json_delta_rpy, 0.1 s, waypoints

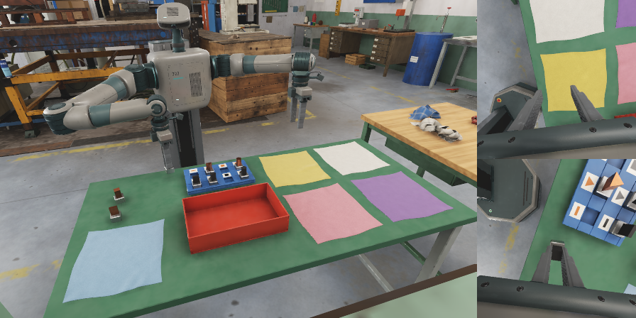R 474 -246 69, 0 0 -100, 100 -1 0, 20. L 632 311 187, 0 0 -100, 97 -24 0, 63. Base. Camera 1463 -445 653, -76 41 -51, 49 87 -3

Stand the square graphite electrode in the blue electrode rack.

{"right": {"position": {"x": 9.0, "y": 9.6, "z": 49.9}, "rotation": {"roll": 0.0, "pitch": 0.0, "yaw": -0.5}, "grip": 0.00}, "left": {"position": {"x": 0.0, "y": 0.9, "z": -0.3}, "rotation": {"roll": 0.0, "pitch": 0.0, "yaw": 0.9}}}
